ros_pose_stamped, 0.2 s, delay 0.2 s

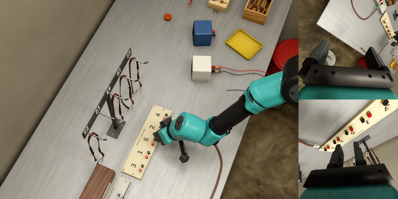R 612 -502 89, 44 -27 -85, 81 54 25, 28. L 553 -4 188, 42 -42 -81, -10 -90 42, 94. Camera 681 45 1439, -3 -46 -89, -99 12 -3
right_pose: {position: {x: 0.6119, y: -0.5017, z: 0.0887}, orientation: {x: 0.482, y: 0.834, z: -0.009, w: 0.269}}
right_gripper: {position: 0.0281}
left_pose: {position: {x: 0.5525, y: -0.0045, z: 0.1884}, orientation: {x: 0.950, y: -0.001, z: 0.222, w: 0.219}}
left_gripper: {position: 0.0940}

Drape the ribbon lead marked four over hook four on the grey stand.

right_pose: {position: {x: 0.5581, y: -0.5651, z: 0.0692}, orientation: {x: 0.302, y: 0.915, z: -0.061, w: 0.261}}
left_pose: {position: {x: 0.5525, y: -0.0046, z: 0.1884}, orientation: {x: 0.950, y: -0.001, z: 0.222, w: 0.218}}
